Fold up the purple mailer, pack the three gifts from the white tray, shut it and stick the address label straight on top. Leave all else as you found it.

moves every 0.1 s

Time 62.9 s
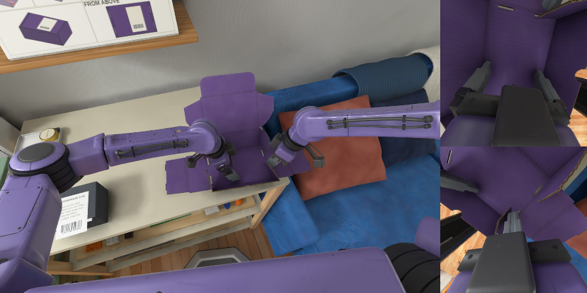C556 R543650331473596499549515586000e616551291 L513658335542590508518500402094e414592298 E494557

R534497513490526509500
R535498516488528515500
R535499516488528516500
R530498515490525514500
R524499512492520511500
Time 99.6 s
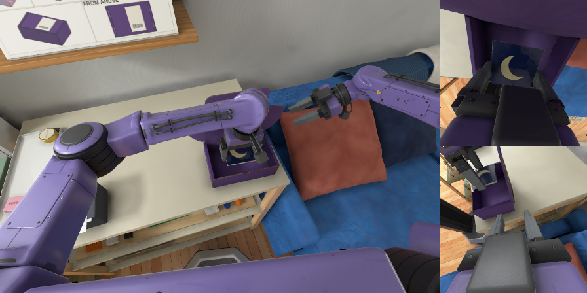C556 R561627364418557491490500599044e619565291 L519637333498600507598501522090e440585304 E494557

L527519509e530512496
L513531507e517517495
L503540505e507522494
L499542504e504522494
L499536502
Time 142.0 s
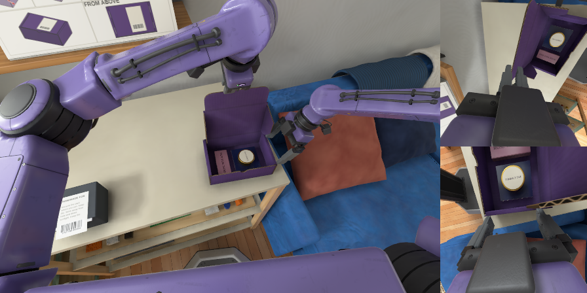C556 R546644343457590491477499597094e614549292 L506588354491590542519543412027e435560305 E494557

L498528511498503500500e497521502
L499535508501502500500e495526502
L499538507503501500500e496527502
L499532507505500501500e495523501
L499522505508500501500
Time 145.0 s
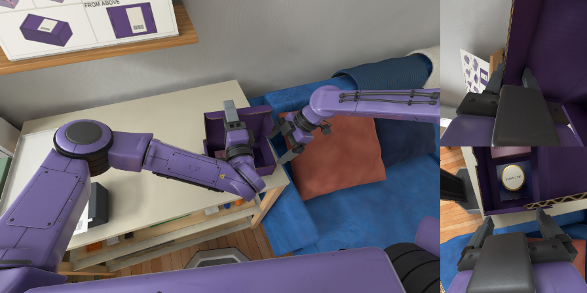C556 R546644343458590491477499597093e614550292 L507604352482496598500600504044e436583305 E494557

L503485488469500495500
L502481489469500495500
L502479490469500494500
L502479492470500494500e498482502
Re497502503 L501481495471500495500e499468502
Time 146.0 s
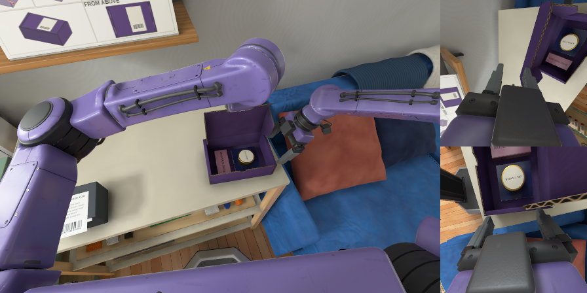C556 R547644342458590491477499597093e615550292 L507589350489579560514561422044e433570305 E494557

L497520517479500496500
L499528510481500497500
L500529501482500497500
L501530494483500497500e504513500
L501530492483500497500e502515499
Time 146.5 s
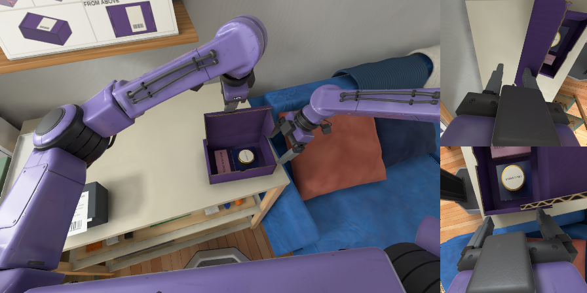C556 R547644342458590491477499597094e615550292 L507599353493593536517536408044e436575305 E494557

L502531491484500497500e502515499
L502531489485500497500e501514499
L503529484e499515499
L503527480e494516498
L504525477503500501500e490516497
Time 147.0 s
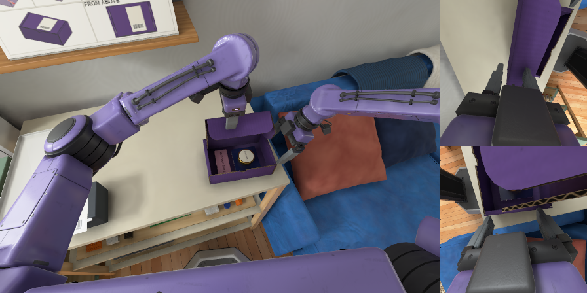C556 R547644343458590491477499597094e615550292 L508612346498599515517515403044e435581305 E494557

L504524476508500502500e490515497
L504524476512500503500e492514497
L504526478514500503500e492516496
L503527480516500503500e495516496
L503529483518500503500e497516496
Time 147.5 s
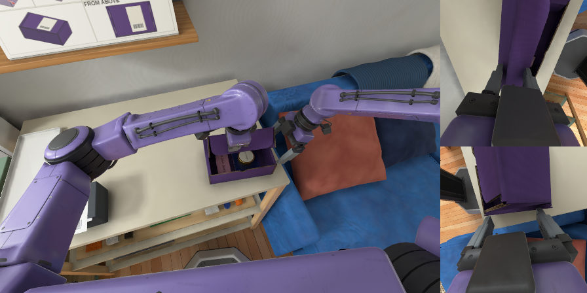C556 R547643343458590491477499597094e615550292 L510621336495596529517530406045e432588304 E494557

L502531486520500504500e500516496
L502531489520500504500e502515496
L501528492515500503500e503514496
L501524495510500502500e502511497
L500516499e501508498
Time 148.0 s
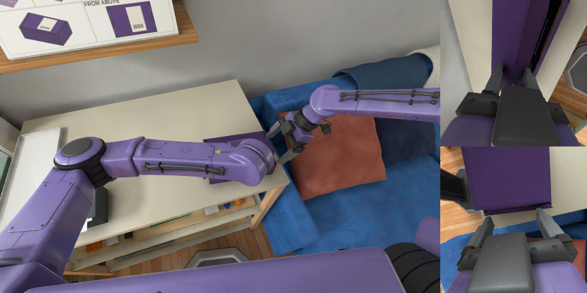C556 R546644343458590491477499597094e614550292 L511634329490583555515556419045e432594302 E494557

L500509501
hold
hold
hold
L501501498500500500505
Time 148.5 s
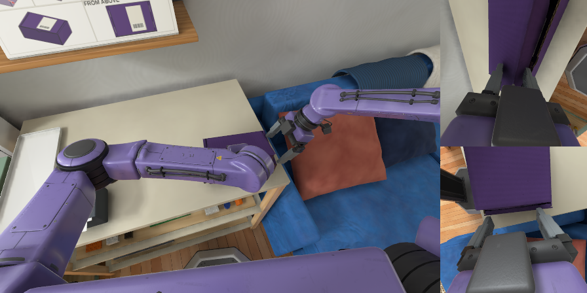C556 R547643343458590491477499597094e615550292 L511636329490582557514558419047e433595302 E494557

L501501493
L502501489
L503503487
L503509489e503506498
L501516494e501511496
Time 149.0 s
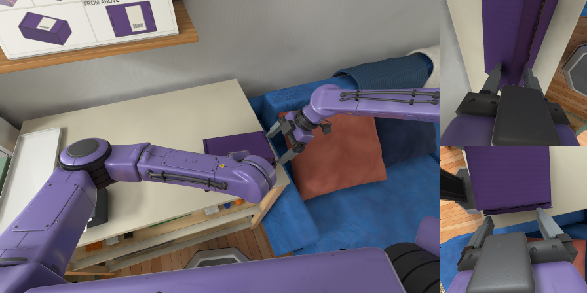C556 R546643342458590491477499597094e615550292 L512638324490582557514558420050e434594302 E494557

L500521498e500513495
L500522501e499511496
L500519501e500509497
L500515501e499507497
L499509501
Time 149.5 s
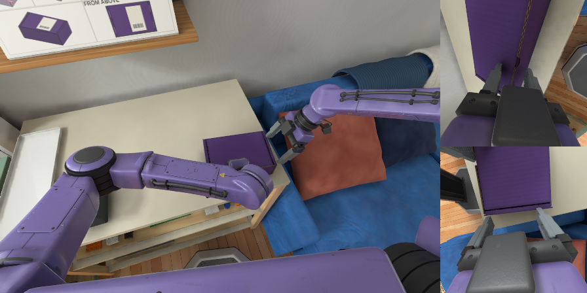C556 R546643343458590491477499597094e615550292 L512646323490581557514558420050e434599300 E494557

L499505501
hold
hold
R500503499 L499501501
R500497499e498493502 L499495501e500493500
R500488499e498484503 L499486501e500484500
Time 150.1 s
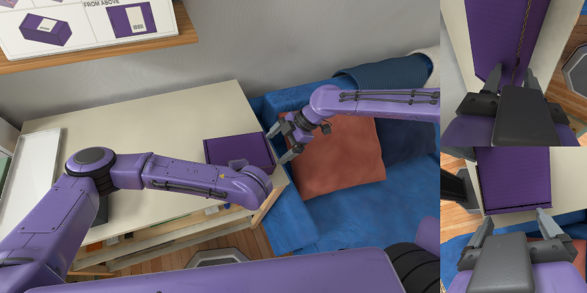C556 R546644342458590490477500597094e614550292 L512647323490582557514558420050e434600299 E494557

R500477500e498475502 L500476501e500475500
R500469499e499470500 L500469499e500471501
R500468499e500471498 L500468499e500471501
R500472499e500473499 L500472499e500473501
R500476500e500475500 L500476500e500475500
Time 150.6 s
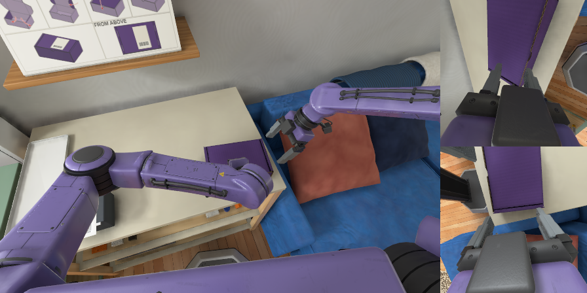C556 R547643342459590490477500597094e614550292 L512645323490582557514558420050e434600300 E494557

R500477500e500475500 L500476500e500475500
R500476500e500475500 L500475500e500475500
R500477500e500476500 L500477500e500477500
R500483500e499479502 L500483500e500481498
R500491500 L500491500e500489498
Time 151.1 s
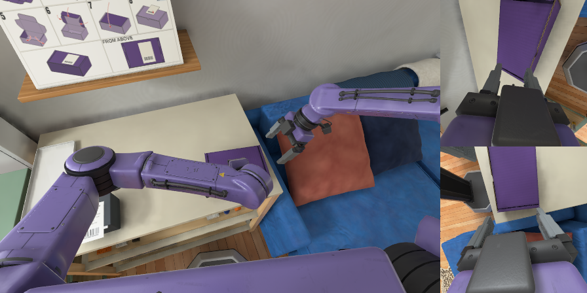C556 R547644342459590490477501597094e614550292 L512646323490582557514558420050e434600300 E494557

hold
hold
hold
hold
hold
B496500500
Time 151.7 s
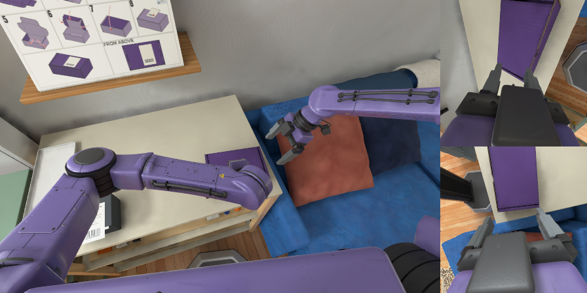C556 R547645342459590490477501597094e614550293 L512647323490582557514558419050e434600299 E494557

B483500500
B467500500
B455500500
B452500501
B456500501
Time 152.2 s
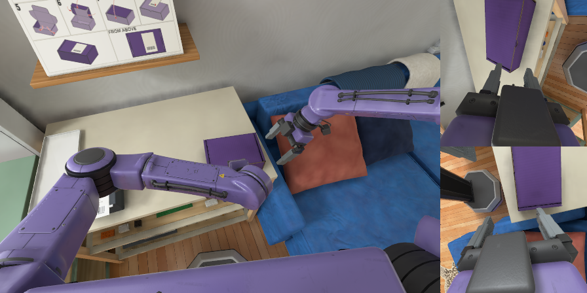C556 R546645342459590490477500597094e614550293 L512647324490582557514558420050e434600300 E494557

B469500501
B486500500
hold
hold
hold
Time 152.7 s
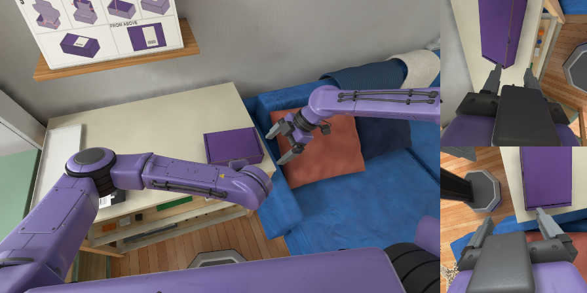C557 R547645341459590489477501597094e614549291 L512647323490582556514557419050e434600298 E494557

hold
hold
hold
hold
hold
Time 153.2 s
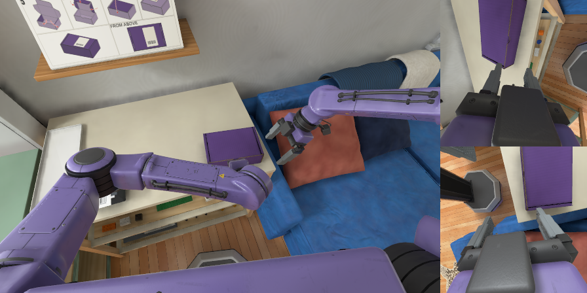C556 R547645342459590490477501597094e614550292 L512647323490582557514558419050e434600299 E494557

hold
hold
R497501510501501497460 L488501495503500501480
R493503523501501494460 L474504492506499501500e479501497
R488505537502502491460 L458506488509499502500e467502494
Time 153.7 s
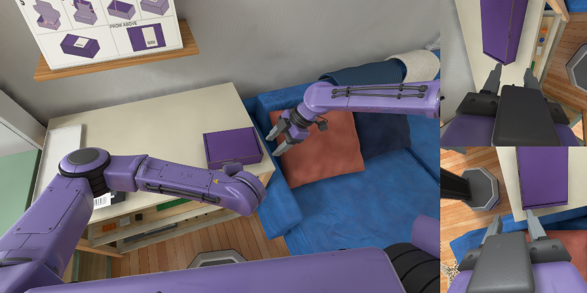C556 R545645346461592491478501598053e610549296 L508647322489580559514561422050e430600299 E494557

R484506545503502489476 L449508485510498502500e461502491
R483507548503503488500 L444508482512498503500e459501488
R484506548503503487500 L443508481512498504500e459500486
R487506542503502489500 L444508480512498504500e459501483
R489504535503502491500 L444508481512497504500e460500481
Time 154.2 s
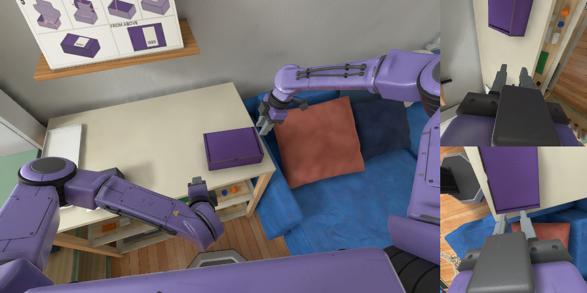C556 R539648366478598495481501598029e589549310 L484651314484567572513574434030e412600293 E494557

R494503521 L443508481513497503500e461499478
R497501509 L443508481513498503500e461495477
R500500502 L443508482513498504500
L444508483512498504500
L443510484512497504500
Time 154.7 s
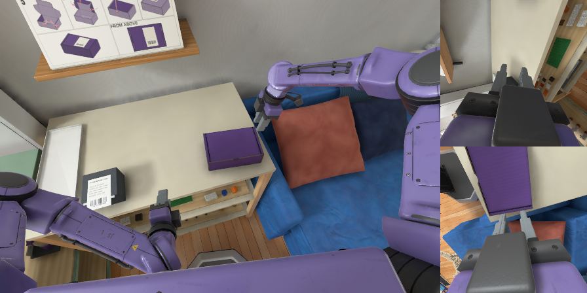C556 R537649372483598497482500598029e584551312 L458655306479550584511586451030e394597283 E494557

L443511485512497503500
L443512485512498503500e478489480
L443512486513498503500e486487490
L443513487513498504500e490490493
L443513488512498504500e493495492
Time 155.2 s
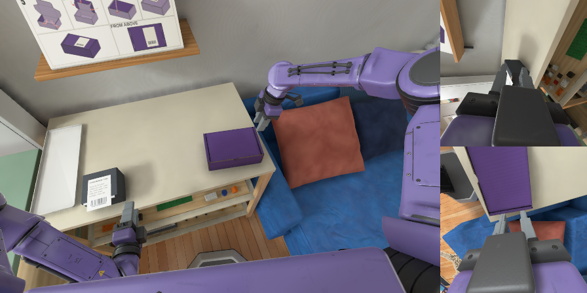C556 R537649372483598497483500598029e584551312 L429661298474530592507596471030e385591276 E494557

L443513488512497504500e488499485
L444513487512497503500e488503483
L451512488511498503500e490505484
L461509490508499502500
L477505495505499501500
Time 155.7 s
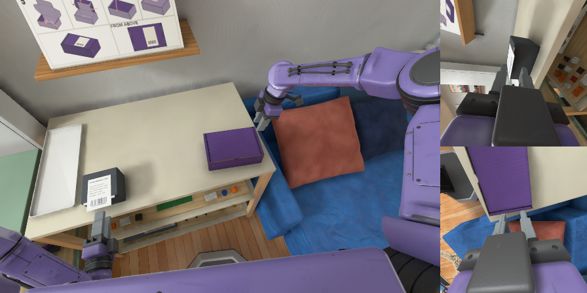C556 R537649372483598497483500598029e584551312 L407666293471513595504599488030e381592270 E494557

L490502498
hold
hold
hold
hold
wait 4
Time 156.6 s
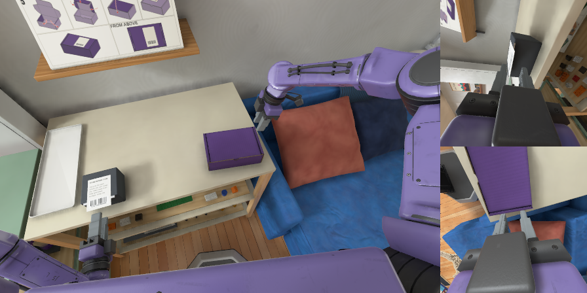C556 R537649372483598497483500598029e584551312 L405666293471512595504599489030e380592268 E494557

L498500507500499500500
L495500514500498500500
L493499521
L493499522e511491519
L494500519e511491519
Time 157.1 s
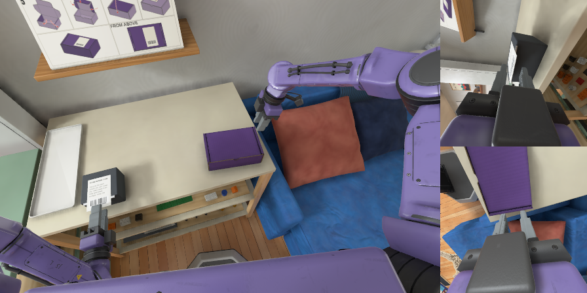C556 R537649372483598497483500598029e584550312 L403666299469512594504599489030e382589273 E494557

L495500515e510493516
L497500509e506496509
Le503498504
hold
hold
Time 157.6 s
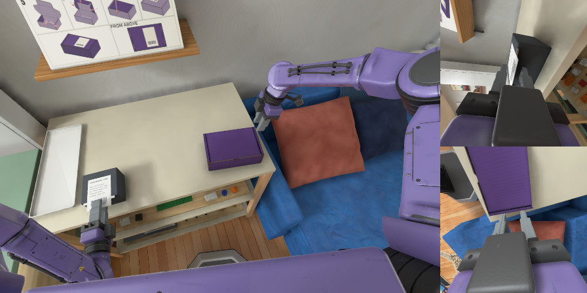C556 R537649372483598497483500598029e584551312 L402666303469512594504599489030e385588277 E494557

hold
L500500500500500500470
hold
hold
hold
hold
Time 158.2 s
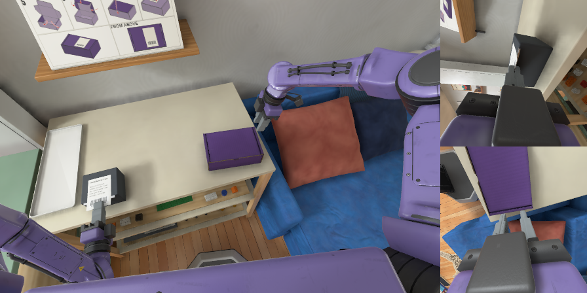C556 R537649372482598497483500598029e584551313 L402666304469511594503599490000e384588277 E494557

hold
hold
hold
L500499499
L500494499
L501485498
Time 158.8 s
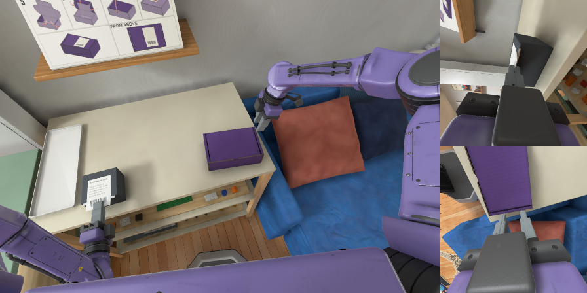C556 R537649371483598497483500598029e584551312 L402665303469511594504599489000e384587276 E494557

L502476497
L507469497
L514467500
L529476510500501500500
L543487519
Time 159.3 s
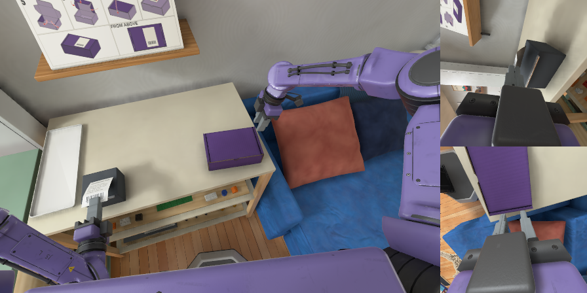C556 R537649372483598497483500598029e584551312 L407653303469513594504599488000e382577277 E494557

L554496526500502500500
L557498527500503500500
L559499528e527520524
L559499528500503500500e531519525
L560500528500503500500
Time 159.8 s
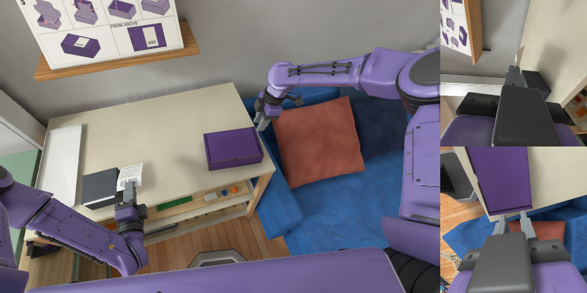C556 R537649372483598497483500598029e584551312 L430651314472512595504599488000e392586285 E494557

L559500528500503500500
L559500528499503500500
L559499528499503500500
L559499528499503500500
L559499528500503500500
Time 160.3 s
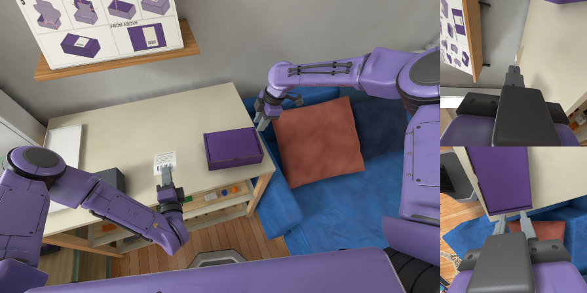C556 R537649372483598497483500598029e584550312 L459651329476513596503599487000e410592295 E494557

L559500528500503500500
L559500528499504500500
L559499528
L559499528499503499500
L559499528500503499500
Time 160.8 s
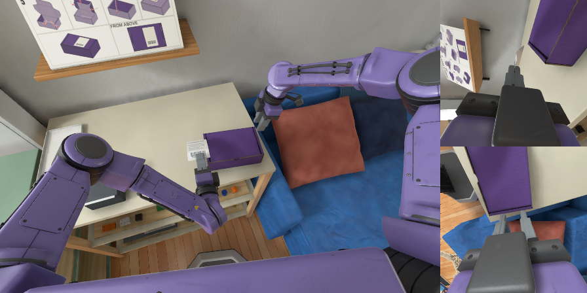C556 R537649372483598497483500598029e584551312 L486651342479513597502599487000e434591302 E494557

L559500528500503500500
L560502525499503500500e552500496
L559505522e550507491
L553507516e540516487
L542507512e532518486
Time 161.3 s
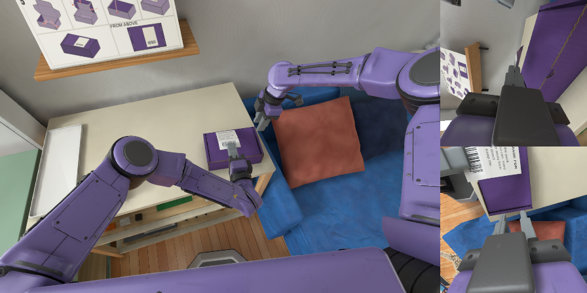C556 R537649372483598497483500598029e584550312 L513652353482514597502599486000e457593300 E494557

L525505506
hold
hold
hold
hold
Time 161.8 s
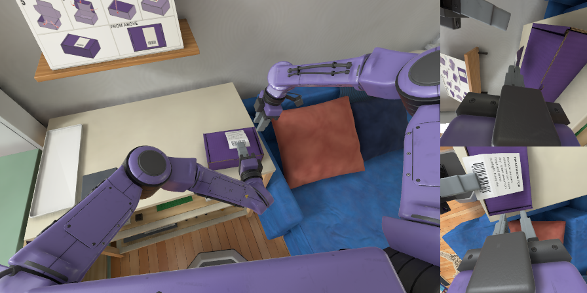C556 R537649372483598497483500598029e584551312 L520654354483514597502599486000e462596298 E494557

hold
hold
R491504499501500497500 L500503500
R481508498501500495500 L501507501
R469514497501500492500 L501511500
R463517497501500490500 L501513500500499500500e504514493
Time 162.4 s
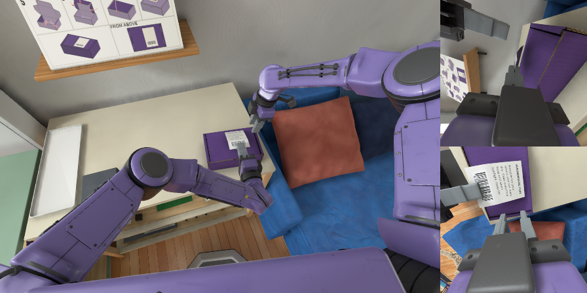C556 R533651371486599498483500598029e577551314 L520655355483514597502599486000e463597297 E494557

R460520497502500490500 L502515500e503517492
R464520498502500491500 L501515501500499500500e503519491
R477520498502500494500 L501513500e503514493
R490518499 L501510500e502511494
R498512500 L501506500500500500500
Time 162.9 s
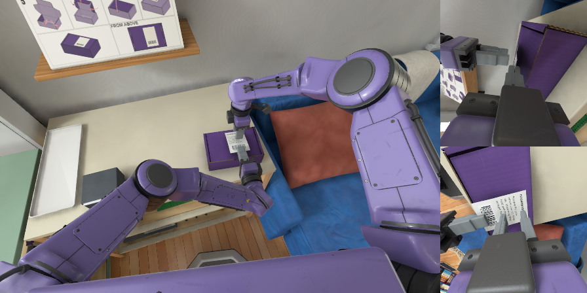C556 R519660370500600500482500598029e560555317 L521662355481514597503599486000e465604293 E494557

hold
hold
hold
hold
hold
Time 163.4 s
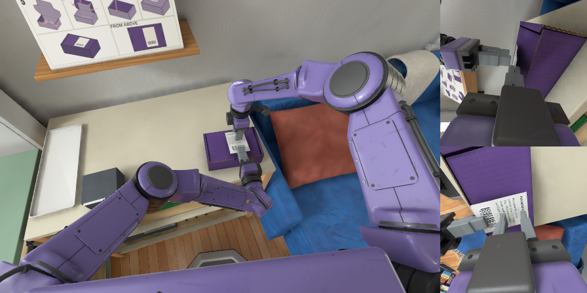C556 R518662370500600500483500598029e560556317 L521663355481514597503599486000e464605293 E494557

R500504500 L500499500500500500514
R500508500
R500513499 L500499500
R500515500 L500499500
R500515500
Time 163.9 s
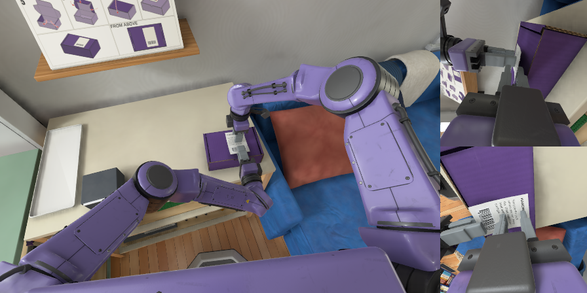C556 R518666370500600500483500598029e559559318 L521662355481514597503599486014e464604293 E494557

R500512500
R500509499
L500501500
L501501496
L503501489
